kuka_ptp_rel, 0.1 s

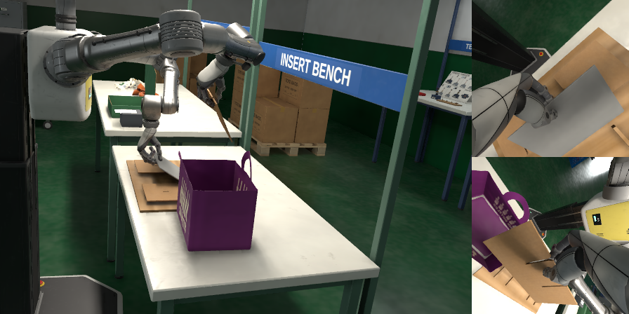R joints 97 67 -90 97 -44 79 26, 537 -138 411, 30 49 -82, -93 -3 -36, 0, tips 17 42 134, 26 58 135, 7 57 135, -11 47 60. L joints 76 50 -102 125 -115 64 96, 394 165 99, 61 -1 -79, 79 -1 61, 0, tips 18 -45 133, 24 -62 134, 7 -60 135, -11 -44 63. Torso joints 754. Base. Camera 212 -1639 689, 26 92 -29, 97 -24 10

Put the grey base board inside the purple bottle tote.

R: PTP_REL {A1 -0.08, A2 0.00, A3 -0.03, A4 0.05, A5 -0.05, A6 -0.09, A7 -0.03}
L: PTP_REL {A1 2.23, A2 1.31, A3 0.30, A4 0.34, A5 3.74, A6 -0.18, A7 -1.97}
L: GRIP(0.0)
L: SET_thumb({thumb_x -1.0, thumb_y -0.2, thumb_z 0.1})
L: SET_ring({ring_x 0.0, ring_y -0.5, ring_z -1.0})
SET_torso({t1 0.9})
